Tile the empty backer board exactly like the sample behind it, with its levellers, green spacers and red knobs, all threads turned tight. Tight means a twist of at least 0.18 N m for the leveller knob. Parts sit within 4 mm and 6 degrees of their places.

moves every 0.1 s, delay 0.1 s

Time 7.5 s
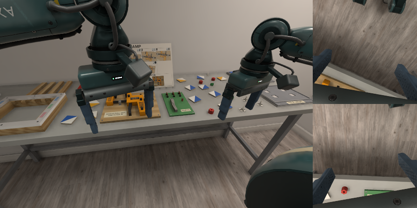C535 R563566331500600500409500458110e621525285 L482552305500600500410500457110e417510271 E475535

hold
R500498500 L500498500
R500493500e500493500 L500493500e500493500
R500486500e500485500 L500486500e500485500
R500480500e500480500 L500480500e500480500
R500476500e499478500 L500476500e501478500
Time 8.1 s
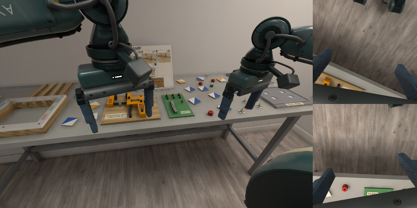C535 R563566331500600500409500458110e621526285 L482552305500600500410500457110e417511270 E475535

R500475500e499478500 L500475500e501478499
R500479500e500480500 L500479500e500481500
R500482500e500481500 L500482500e500481500
R500482500e500482500 L500482500e500481500
R500482500e500482500 L500482500e500482500
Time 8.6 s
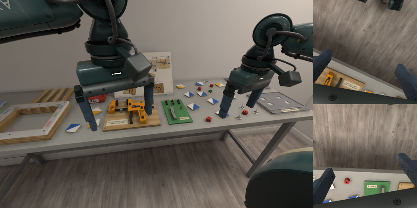C535 R563564331500600500409500458110e621525285 L482551305500600500410500457110e418510270 E475535

R500482500e500482501 L500482500e500482500
R500482500e500482500 L500482500e500482500
R500482500e500482500 L500482500e500482500
R500482500e500482500 L500482500e500482500
R500482500e500482500 L500483500e500482500
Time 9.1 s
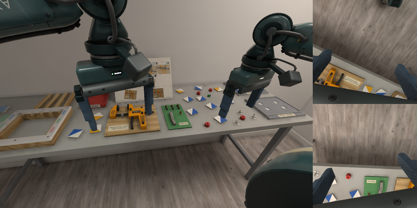C535 R563564331500600500409500458110e621525285 L482550305500600500410500457110e418510270 E475535

R500483500e500482500 L500483500e500482500
R500487500e501484500 L500486500e499484501
R500493500e501489500 L500493500e499489501
hold
hold
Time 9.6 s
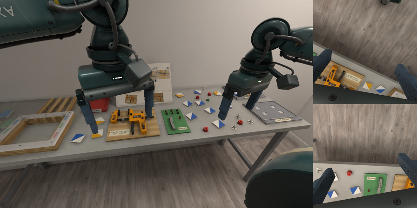C535 R563566331501600500409500458110e621526285 L482553305500600500410500457110e417510271 E475535

hold
hold
hold
L500499500 E510503
E535511
E564520
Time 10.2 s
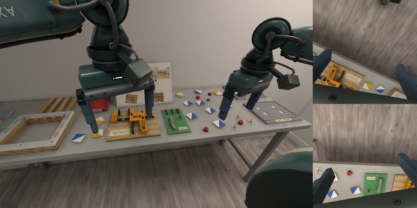C535 R564566331500600500409500459110e621525284 L483552306500600500409500458110e418509271 E476535

E583526
E583526
E560519
hold
hold
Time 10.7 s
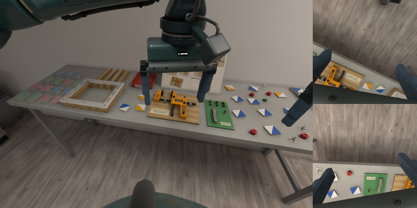C542 R598563302500600500400500495110e634523237 L513549308500600500400500494110e440507300 E497542

hold
hold
hold
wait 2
R500501501500501500500
R501505503500503501500e502507502
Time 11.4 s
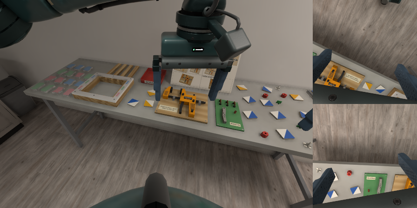C542 R601563297500600500400500500110e634522232 L517549307500600500400500499110e443506303 E500542

R503512506500506502500e504517505
R504521510500509502500e505526509
R503528514500512503500e505533512
R499534518500514503500
R493537521499514502500e501540525
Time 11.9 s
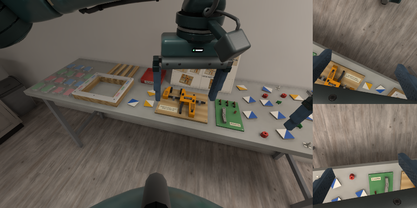C542 R602574303496600500401496517110e636533235 L517549307500600500400500499110e443507303 E500542

R486539524499513501500e496543530
R480537526499512500500e492540533
R476534525499510498500e489533534
R474529523500507497500e487526533
R474522520501505497500e487521528
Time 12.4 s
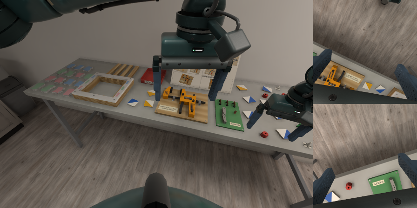C542 R592595316496600498408497538110e633555252 L517549307500600500400500499110e443506303 E500542

R478516516501504498500e488516523
R484511511501503498500e491510516
R492505506
hold
hold
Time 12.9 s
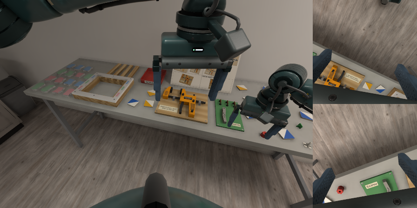C542 R584601322500600500410500543110e627562263 L517549307500600500400500499110e443506303 E500542

R500521500 L482508505500496500460
R499540500501500500500 L462517509500492500460
R499539500 L450521512500490500460
R499527500 L447522513500489500460
R500514500 L447523513500489500460
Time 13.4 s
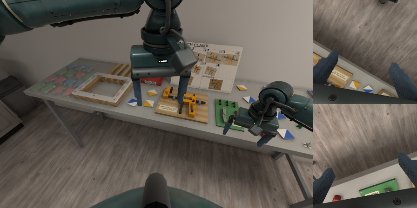C542 R584615322500600500410500543110e627565261 L500557311500600500401500486083e429510303 E500542

R500504500 L447524513500489501460e451516487
L446524513499489501460e454514483
L446523513499489500467
L446523513500489500500
L446523513500489501500
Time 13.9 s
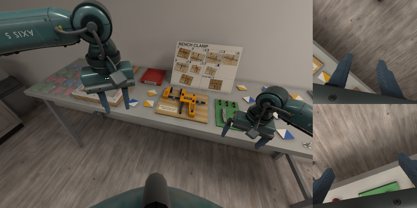C542 R584618322500600501410500543110e627567261 L470570319501600500406501466038e402520295 E500542

L446523513500489501500
L446523513500489501500
L447524513500489501500e473512472
L446524514501489500500
L446523513501489500500
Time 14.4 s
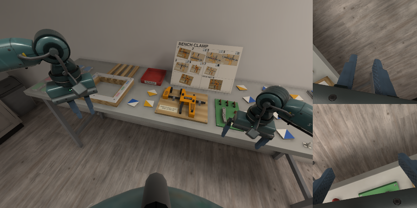C542 R584618322500600501410500543110e627566261 L440583326500600500416500446028e384530280 E500542

L447523512500489501500
L447523513500489501500
L446524514500489501500
L446523513500489500500
L448522512500489500500
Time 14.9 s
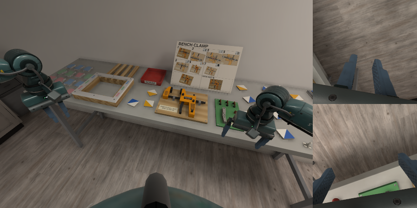C542 R584618322500600501410500543110e627566261 L410596333500600500429500430028e375537268 E500542

L458518510500491501500e498502495
L471513507501494501500
L485506504
L496502501500499500500
hold
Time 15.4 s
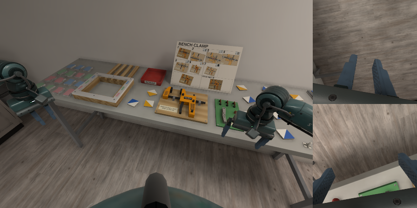C542 R584618322500600501410500543110e627567261 L393604337500600500438500422028e374539265 E500542

hold
hold
hold
B501499498
B504498493
B509495487
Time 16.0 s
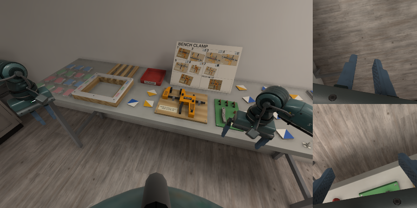C542 R584618322500600501410500543110e627567261 L393604337500600500438500421028e374539265 E500542

B513492479
B517489472
B522486465
B526483459
B529480452
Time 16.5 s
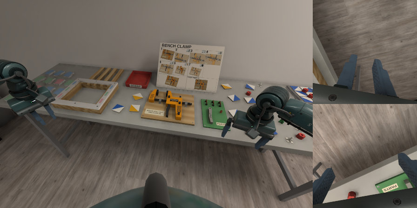C542 R584618322500600501410500543110e625567261 L393604337500600500438500421028e372539262 E500542

B532478447
B536476441
B539474436
B541472432
B542470429
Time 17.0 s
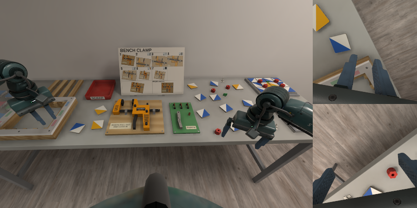C542 R584618322500600501410500543110e625566261 L393604337500600500438500421028e372539259 E500542

B544469426
B546468424
B548467420
B548466420
B549465418
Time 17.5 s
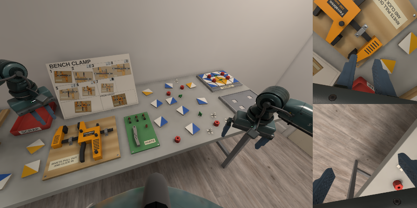C542 R584618322500600501410500543110e624566261 L393604337500600500438500421028e371539258 E500542

B548465419
B549465418
B548466420
B547467421
B545469425
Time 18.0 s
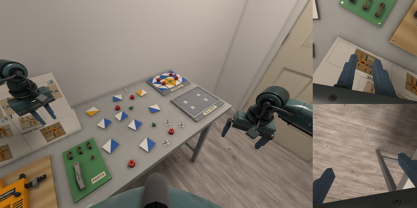C543 R584618322500600501410500543110e624566261 L393604337500600500438500421028e371539258 E500542

B543470428
B541471430
R501500500 B539473434
B537475440
B534478445
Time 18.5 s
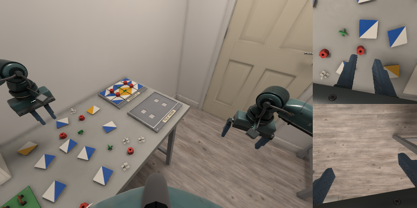C542 R584618322500600501410500543110e624566261 L393604337500600500438500421028e371539260 E500542

B530480451
B526483456
B523485462
B519488469
B515490476
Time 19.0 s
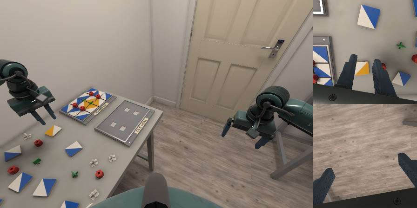C542 R584618322500600501410500543110e626566261 L393604337500600500438500421028e372539262 E500542

B511493483
B507496490
hold
hold
hold
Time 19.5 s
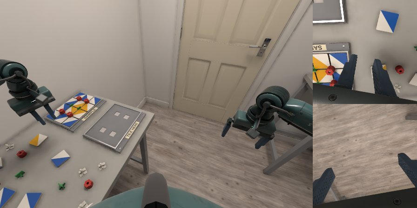C542 R584618322500600501410500543110e627566260 L393604337500600500438500421028e374539265 E500542

hold
hold
L485501499501497501500
L468502497502495503500
L457503496502493504500
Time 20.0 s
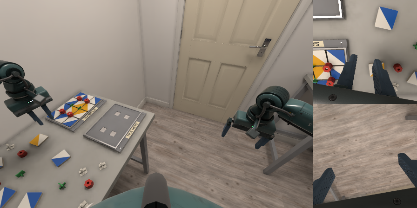C542 R584618322500600501410500543110e627566261 L389604336499600501440500420028e373539264 E500542

L452503496502492504500
L450504495503492504500
L450505494503491505500
L450507494503491506500
L451509493503492506500
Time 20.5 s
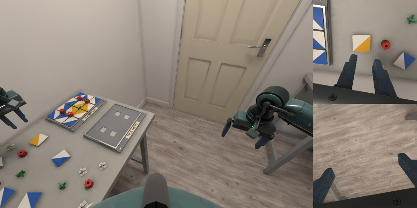C542 R584618322500600501410500543110e627566261 L362606334490599505454500411028e371540257 E500542

L452514493503493506500
L456520494503493507500
L462529495503494506500
L470535497502496505500e503507511
L480533499501498504500
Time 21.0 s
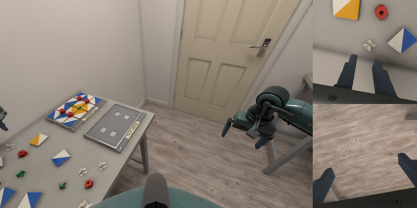C542 R584618322500600501410500543110e627566261 L338618330479597508466500406028e370543256 E500542

L488526500501499503500
L494517500501499502500
L498509500
L500504500
hold
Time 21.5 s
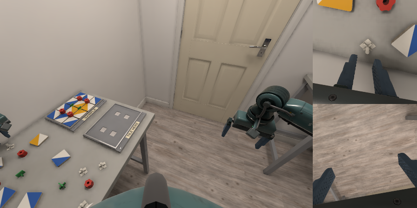C542 R584618322500600501410500543110e627566261 L333628330475596509468500405028e372547261 E500542

hold
L498510499
L497520497
L497523498
L497519500
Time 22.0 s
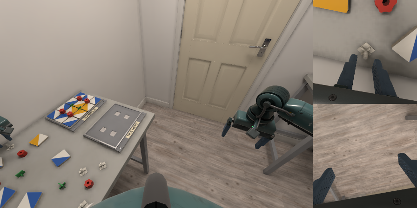C542 R584618322500600501410500543110e627566261 L332634329475596509468500405028e373548262 E500542

L498512501
L499506501
hold
hold
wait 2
L500500500500500500472
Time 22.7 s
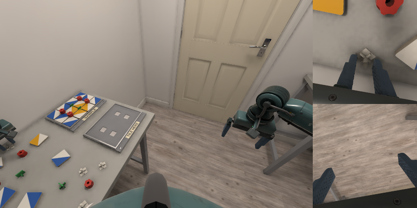C542 R584618322500600501410500543110e627566261 L331639329475596509468500405028e374552265 E500542

hold
hold
hold
hold
hold
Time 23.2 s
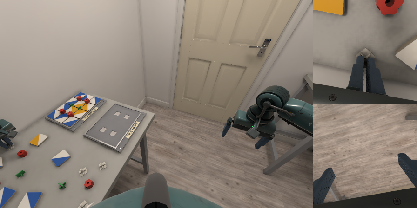C542 R584618322500600501410500543110e627566261 L331639330475596509468500405006e374552265 E500542

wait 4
L500498500
L502485499
L505471499500500499500
L509461500499501498500
L514456502499501498500
L521455504499502497500
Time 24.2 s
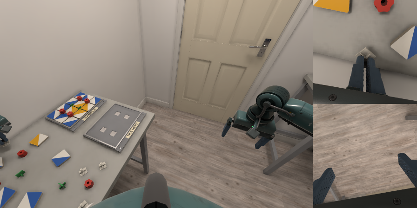C542 R584618322500600501410500543110e627566261 L334628329476597509467500406006e372547260 E500542

L528461503498504495500
L537470505497506494500
L545478507497507493500
Re500499500 L548485507497507493500e502493505
L550490507497508494500
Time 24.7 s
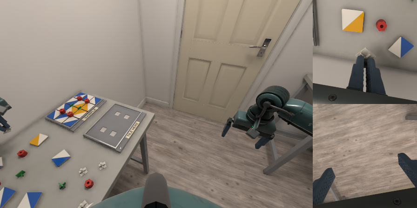C542 R584618322500600501410500543110e627566261 L352608332486599507459500409006e370541255 E500542

L550493507497509495500
L551496506497509495500
L551497505497508495500
L549497505497508495500
L540497504497507496500
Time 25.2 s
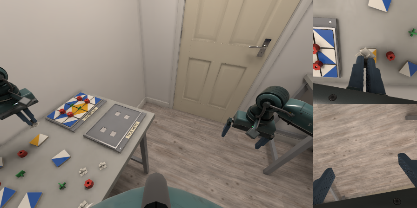C542 R584618322500600501410500543110e627566261 L380604335496600503444500417006e372540260 E500542

L529498502498505497500
L515499501
hold
L500500500
hold
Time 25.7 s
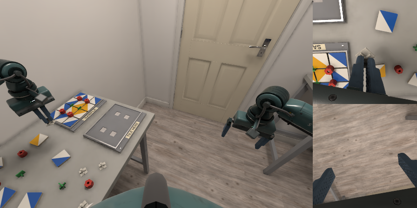C542 R584618322500600501410500543110e627566261 L393603337500600500438500421006e374540265 E500542

R497500500500500500460 L500503500
R481500499500501500460 L500518500
R463500499499503500460 L500532500e502505505
R450500499499504500460 L499533500e502504505
R445499498500504500460 L499523500
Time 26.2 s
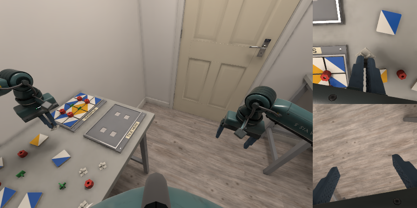C542 R573618322500600500411500546087e624570265 L393613336500600500438500421006e374541266 E500542

R444499497500504500460 L500511500
R444499498500504500460e471509532 L500503500
R444500498500504500464e471499535
R444500498500504501500e468496534
R444499498500504501500e464495533
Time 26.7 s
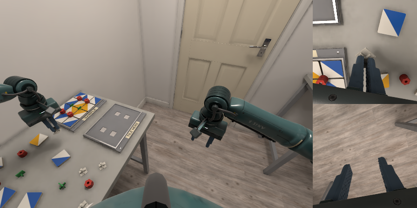C542 R541617321500600500415500553042e607576283 L393617336500600500438500421006e375542267 E500542

R446499498500504500500e462493531
R444500498500504500500e457496528
R444500498500504501500e454500522
R445499498500504501500e454494520
R445499498500504501500e453493517
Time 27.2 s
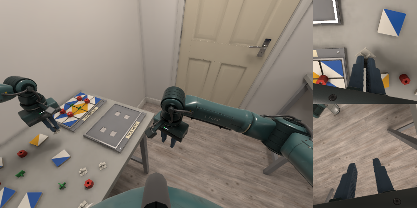C542 R510617320500600500420500559028e584574299 L393617336500600500438500421006e375542267 E500542

R445500499500504500500
R444500498500504500500
R444499498500504501500
R446499498500504501500
R456499499500504501500
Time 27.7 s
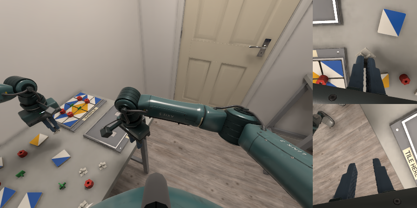C542 R479617319500600500424501566028e555571305 L393617336500600500438500421006e375542267 E500542

R469499499
R484500500
R496500500501500500500
hold
hold
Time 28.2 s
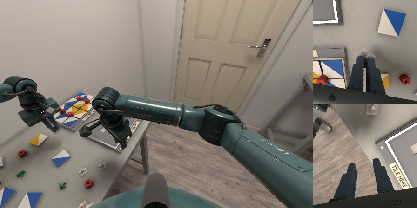C542 R468617318500600500426500568028e541569303 L393617337500600500438500421006e375542267 E500542

B500500501
B499501511
B497503528
B495504544
R499500499500500500500 B495505555
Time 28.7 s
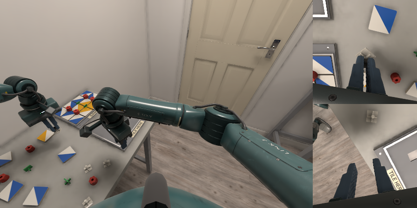C543 R468617318500600500426500568028e543569303 L393617336500600500438500421006e375542269 E500542

B495505558
B495504554
B496503542
L501500500500501501500 B497502523
hold
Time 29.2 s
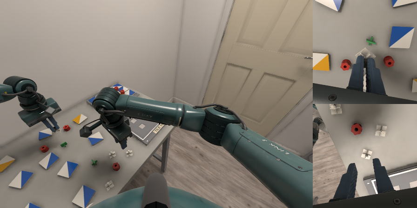C542 R468617318500600500427500568028e542569304 L393617337500600500438500421006e375542267 E500542

hold
hold
hold
hold
R507514507500512500500
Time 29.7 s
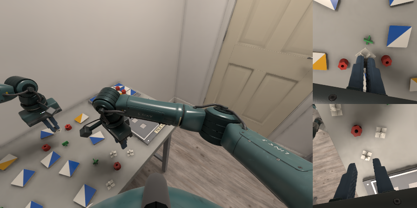C542 R468617318500600500427500568028e541569303 L393617337500600500438500422006e375542267 E500542

R513528513500526500500
R512536511500533500500
R506537506500533500500
R502533503500522501500
R500527501500511501500
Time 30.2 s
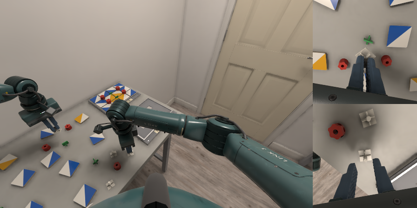C542 R473633323500600500467500594028e544577301 L393617337500600500438500422006e375542267 E500542

R500518500
R500508500
R500503500
R500501500
hold
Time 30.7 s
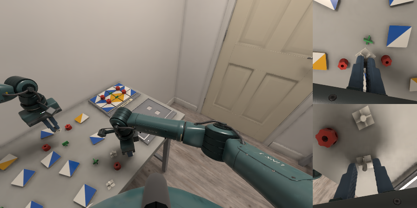C542 R473640323500600500473500596028e544580298 L393617337500600500438500422006e375542267 E500542

hold
R500499500500500500472 L517500508500496500500
L534500516500492500500
L544500520500489500500
L546501522500488500500
L548501522501488500500
